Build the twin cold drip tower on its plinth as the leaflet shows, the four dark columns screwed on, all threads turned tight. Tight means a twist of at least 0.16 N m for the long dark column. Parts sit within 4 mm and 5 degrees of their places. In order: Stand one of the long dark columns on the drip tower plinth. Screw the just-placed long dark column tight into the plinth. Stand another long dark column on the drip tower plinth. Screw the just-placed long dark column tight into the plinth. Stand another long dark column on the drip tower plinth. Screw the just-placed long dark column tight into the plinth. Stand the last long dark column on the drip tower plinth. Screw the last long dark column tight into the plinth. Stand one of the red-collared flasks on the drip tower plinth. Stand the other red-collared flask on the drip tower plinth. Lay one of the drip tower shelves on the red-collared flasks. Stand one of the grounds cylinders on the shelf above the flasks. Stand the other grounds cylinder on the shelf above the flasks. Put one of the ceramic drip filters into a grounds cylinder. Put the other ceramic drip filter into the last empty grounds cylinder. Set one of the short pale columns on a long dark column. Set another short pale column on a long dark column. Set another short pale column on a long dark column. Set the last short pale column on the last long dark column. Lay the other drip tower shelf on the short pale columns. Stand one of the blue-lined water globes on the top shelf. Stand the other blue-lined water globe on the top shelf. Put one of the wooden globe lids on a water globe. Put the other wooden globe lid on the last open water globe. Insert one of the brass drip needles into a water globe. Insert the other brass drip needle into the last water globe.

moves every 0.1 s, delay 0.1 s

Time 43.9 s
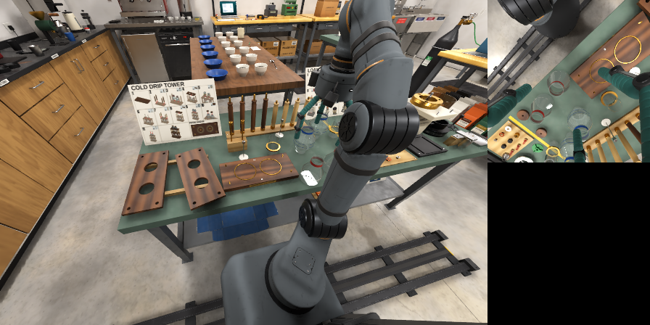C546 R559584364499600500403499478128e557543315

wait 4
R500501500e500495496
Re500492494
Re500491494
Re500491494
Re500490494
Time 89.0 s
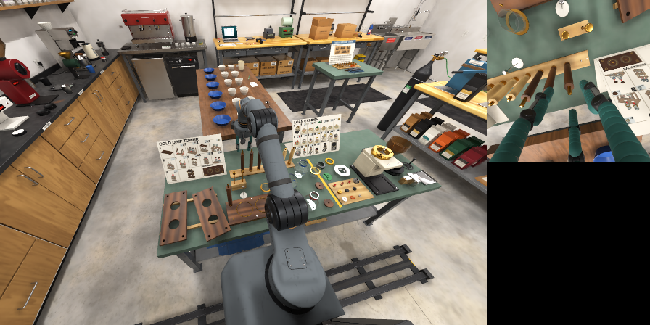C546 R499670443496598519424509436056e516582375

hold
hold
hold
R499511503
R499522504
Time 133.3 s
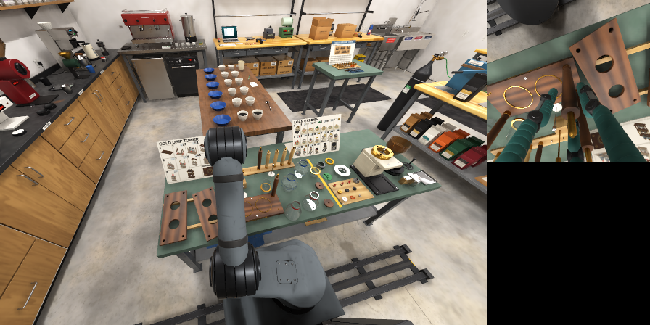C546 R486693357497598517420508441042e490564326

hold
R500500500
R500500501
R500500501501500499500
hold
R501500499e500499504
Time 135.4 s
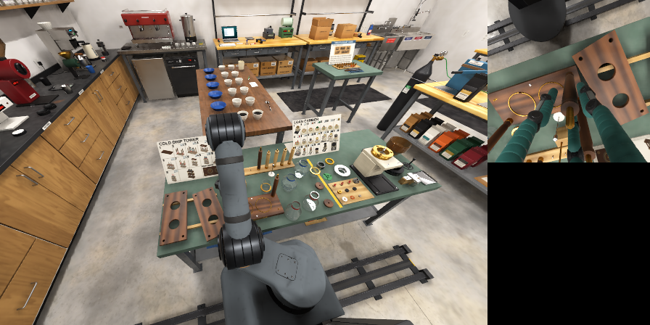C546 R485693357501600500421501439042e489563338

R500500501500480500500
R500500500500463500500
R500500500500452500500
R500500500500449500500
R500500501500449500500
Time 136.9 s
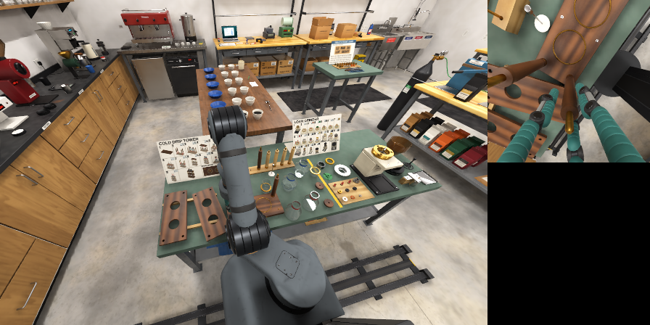C546 R485693357500600501600500497038e489561342

R500500499500500500500
R500500500
hold
R500500500500503500477
R500500500500507500500
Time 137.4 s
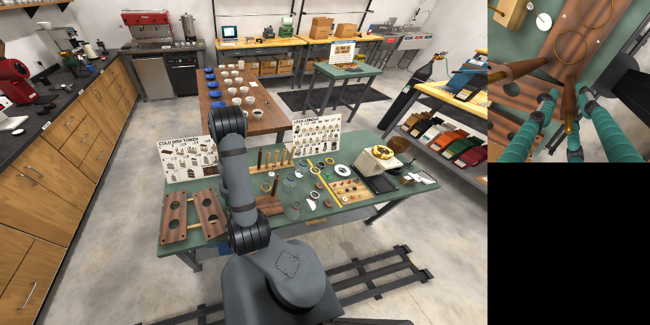C546 R485693356500600501600500496038e489561343

R500500500500520500500
R500500500500538500500e498502492
R500500503501550500500
R501500503501554500500
R502500503500555500500
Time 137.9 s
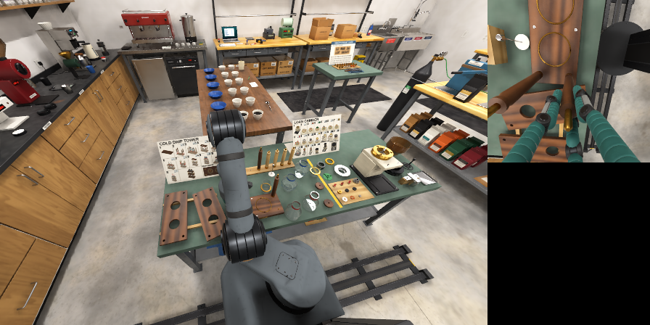C546 R485693356500600501573500432025e489562340

R502500503500554500500
R502500503501554500500
R502500503501555500500
R502500503501554500500
R502500503501554500500
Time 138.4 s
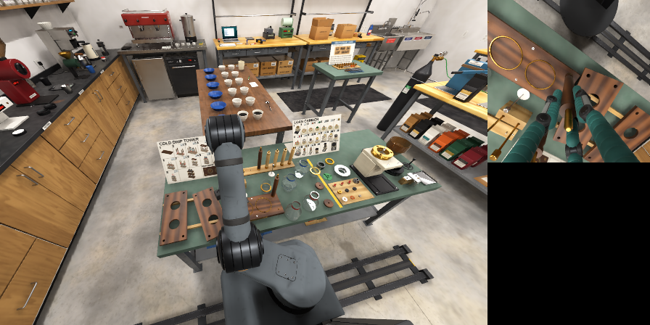C546 R485693356501600499480500402024e489564337

R502500503501554500500
R502500503501554500500
R502500503501554500500e501503492
R502500503501554500500
R502500503501555500500
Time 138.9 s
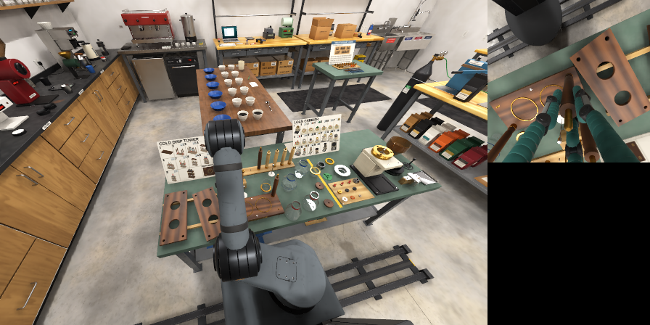C546 R485693356500600499406500465024e489565333

R502500503501555500500
R503500503501554500500
R502500503501554500500
R502500503500554500500
R502500503501554500500
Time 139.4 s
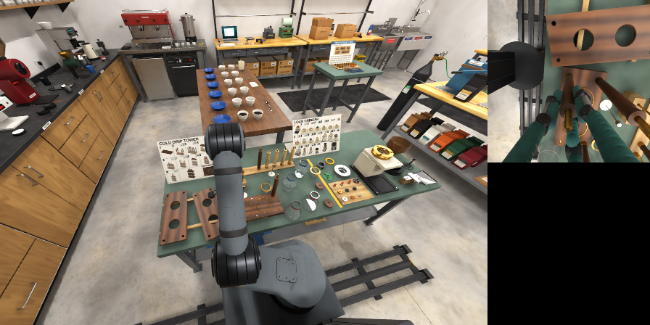C546 R485693356500600498422501562024e489566332

R502500503501554500500e501504494
R502500503501554500500
R502500503501554500500
R502500503501554500500
R502500503501555499500
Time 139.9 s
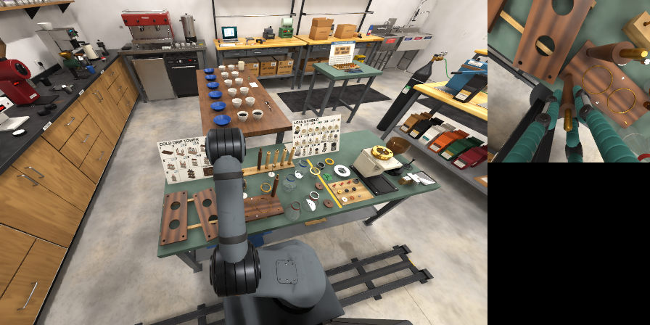C546 R485694356499600499511501599024e489568329

R502500503501555499500
R502500503501554500500
R502500503501554500500e501503493
R502500503501542500500
R502500503501520500500
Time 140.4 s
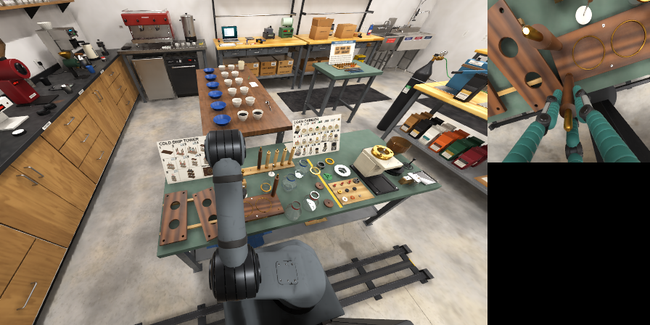C546 R485692356499600500588501548024e489567327

hold
hold
R502500503501496500513
R502500503500488500500
R502500503500471499500
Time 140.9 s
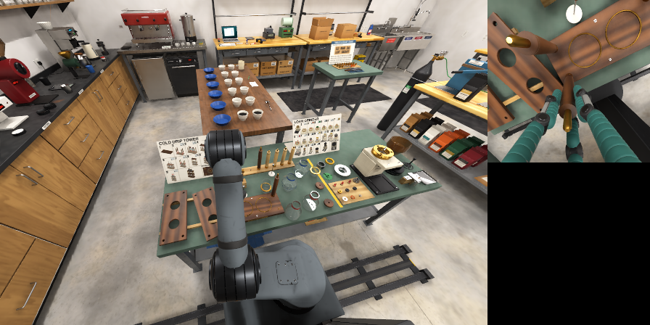C546 R485692357499600500586501552033e489567327

R500500501500456499500
R500500499501449500500
R500500499500448500500
R500500500500448500500
R500500500500448500500
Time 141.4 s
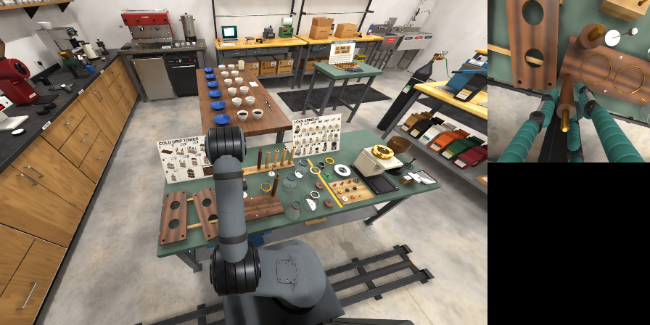C546 R485692357499600500510500599038e489566329

R500500500500448500500
R500500500500448500500e500499501
R500500500500448500500
R500500499500448500500
R500500500500448500500
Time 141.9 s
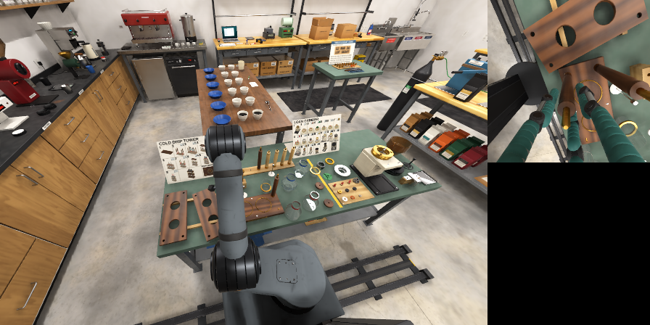C546 R485693357500600500422500562038e489566331

R500500501499449499500
R500500500500448499500
R500500500500448500500
R500500500500448500500e500498502
R500500500499448500500
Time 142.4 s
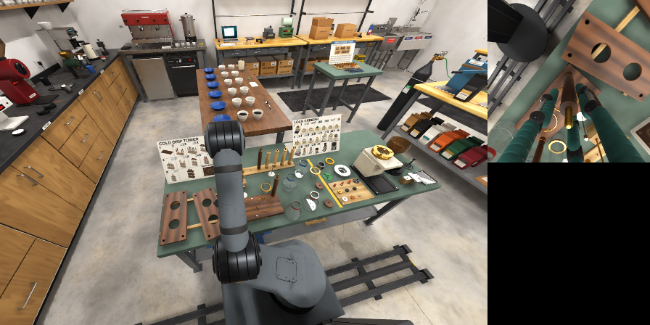C546 R485693357501600500405501469038e489565333

R500500499499448500500
R500500500500448500500
R500500501500449500500
R500500500500449500500
R500500500500448500500e501498503
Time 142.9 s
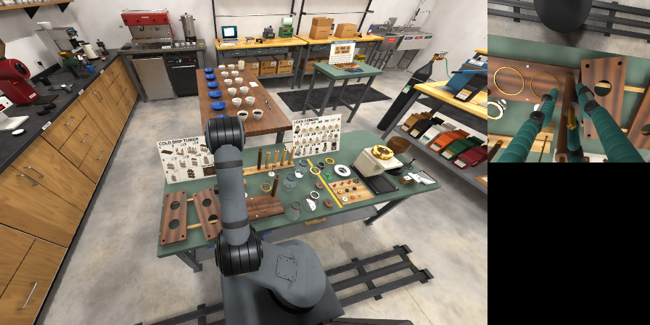C546 R485693356501600500474500403038e489563336

R500500501500448500500
R500500499500448499500
R500500500500448499500
R500500500500448500500
R500500501500448500500e501499507
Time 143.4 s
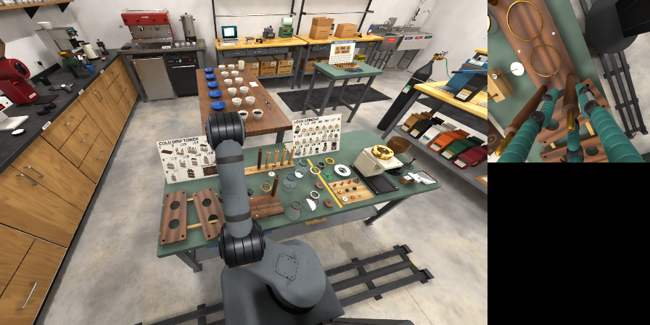C546 R485693357501600501559500420038e489562338

R500500500500448500500
R499500499500452500500
R500501500500470500500
hold
hold
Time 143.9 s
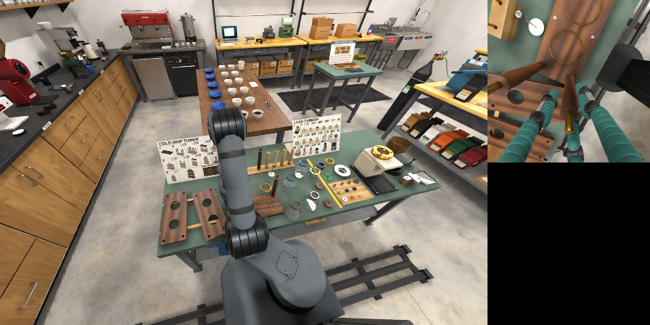C546 R485694356500600501599500483038e489562342

hold
R500499500500505500477
R500500501500513500500
R500500501500529500500
R500500501500544500500e499503491
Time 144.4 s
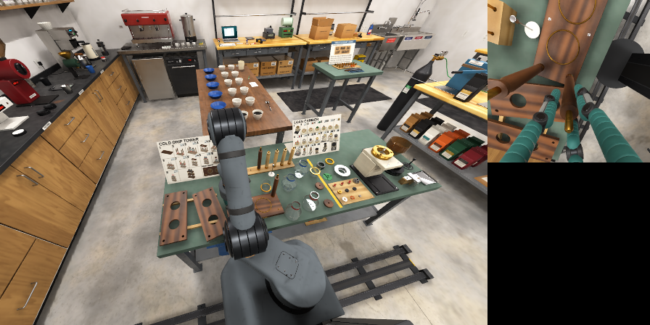C546 R485693356500600500592500461026e489562342

R501500503501551500500
R502500503501553500500
R502500503500553500500
R502500503500553500500
R502500503501553500500
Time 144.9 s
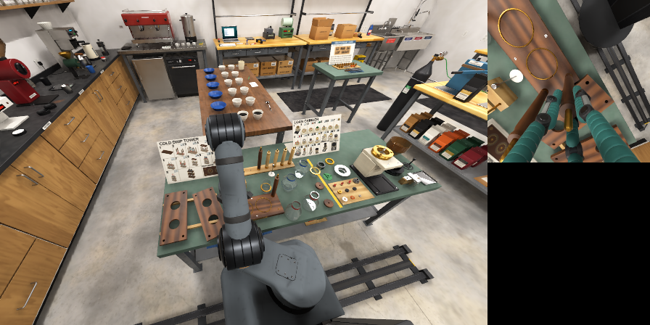C546 R485693356501600500529500404025e489563338

R502500503501553500500
R502500503501553500500
R502500503501553500500
R502500503501554500500
R502500503501553500500
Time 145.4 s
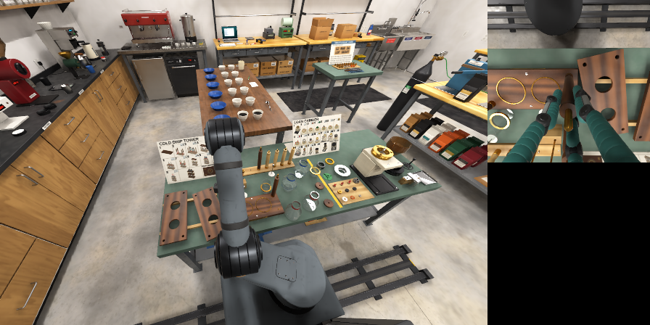C546 R485693356501600499428500431025e489565335

R502500503501553500500
R502500503501553500500e501504492
R503500503501553500500
R503500503501553500500
R502500503501553500500
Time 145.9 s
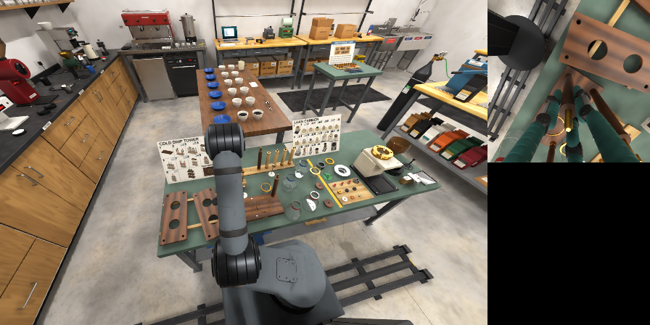C546 R485693356500600499401500514025e489566333

R502500503501553500500
R502500503500553500500
R503500503500553500500
R503500503501553499500
R502500503501553499500
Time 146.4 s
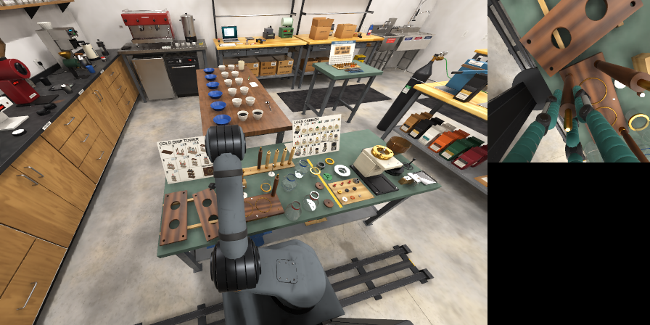C546 R485693356499600499467501594025e489567331

R502500503501553500500
R503500503501553500500e501504493
R502500503501554500500
R502500503501553499500
R502500503500553500500
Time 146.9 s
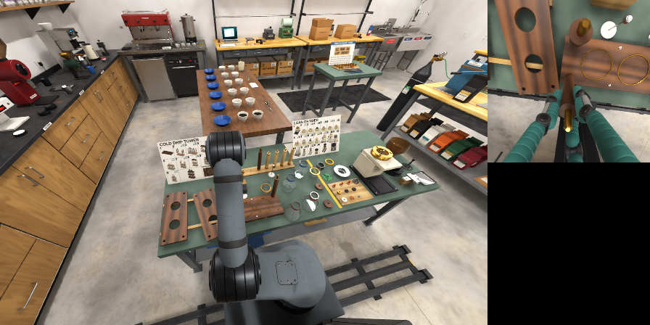C546 R485695356499600500562501579024e489569328

R503500503501549500500
R502500503501530499500
R502500503501511499500
hold
hold
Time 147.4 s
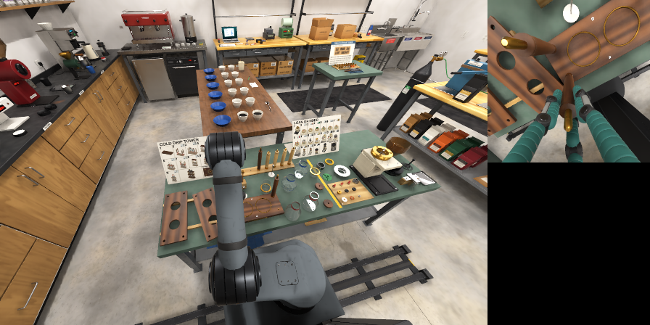C546 R485695356499600500591501542024e489569328

R502500503501495500513
R502500503501487500500
R502500502500471499500
R500500500500456499500
R500500500500449500500
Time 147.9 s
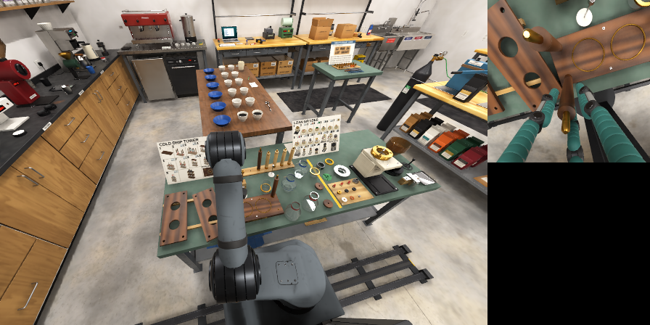C546 R485695356499600500566500575038e489569328

R500500500500448500500
R501500500500448500500
R500500500500448500500
R500500500500448500500e500501501
R499500500500447500500
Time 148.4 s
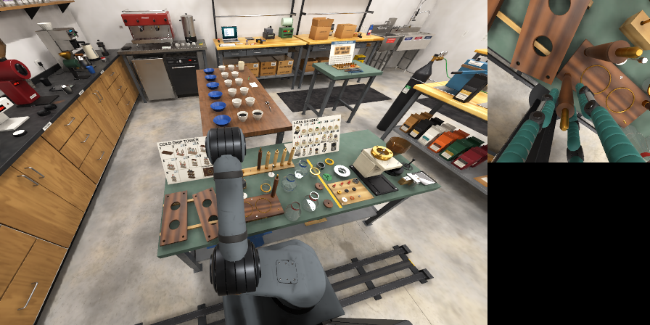C546 R485695357499600500472500596038e489568330

R500500499500448500500
R500500500500448500500
R500500501500448500500
R500500500500448499500
R500500499500448499500
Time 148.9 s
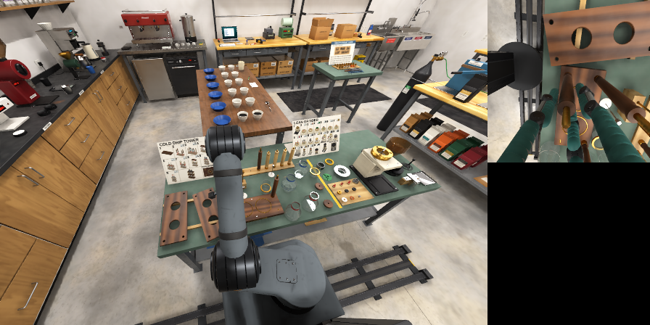C546 R485695356500600499408500538038e489567332

R500500500499447500500
R501500500499447500500e501498503
R500500500500448500500
R499500499500448500500
R500500500500448500500
